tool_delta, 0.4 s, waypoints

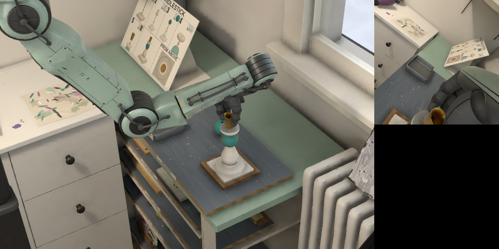R 73 1124 1464, 0 100 0, -48 0 88, 22, tips 19 35 149, 31 76 150, 7 76 150, -13 52 67. Camera 1356, -3 62 79, 100 5 0

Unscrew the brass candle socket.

R499500500500500550502t501500500i500501500m500501500r500499500
